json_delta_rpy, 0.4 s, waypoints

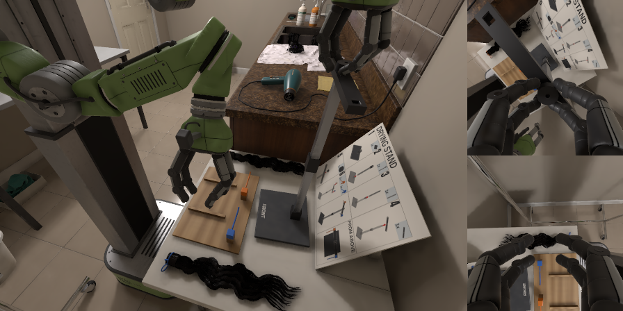R 440 -238 321, 0 -42 -91, -100 0 0, 32, tips 18 -24 146, 18 24 147, -18 24 147, -18 -24 147. L 653 -11 513, 1 2 -100, 83 -56 0, 18, tips 19 19 147, 18 -15 146, -18 -14 146, -18 13 146. Base. Camera 574 -477 650, -21 73 -65, 96 28 0

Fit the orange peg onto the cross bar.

{"right": {"position": {"x": -0.2, "y": 0.6, "z": 0.1}, "rotation": {"roll": -0.3, "pitch": -0.2, "yaw": 0.4}, "thumb": {"thumb_x": 0.0, "thumb_y": -0.1, "thumb_z": 0.0}, "index": {"index_x": 0.0, "index_y": 0.4, "index_z": -0.6}, "middle": {"middle_x": 0.0, "middle_y": 0.1, "middle_z": -0.6}, "ring": {"ring_x": 0.0, "ring_y": 0.1, "ring_z": -0.6}}, "left": {"position": {"x": 0.0, "y": 0.3, "z": -0.1}, "rotation": {"roll": 0.0, "pitch": 0.1, "yaw": 2.5}, "grip": 0.29, "thumb": {"thumb_x": -0.3, "thumb_y": 7.5, "thumb_z": -0.1}, "index": {"index_x": 0.0, "index_y": -12.0, "index_z": 0.0}, "middle": {"middle_x": 0.0, "middle_y": -13.0, "middle_z": 0.0}, "ring": {"ring_x": 0.0, "ring_y": 14.0, "ring_z": 0.3}}, "base": {"forward": 0.1, "left": 0.1, "turn_left": 0.0}}
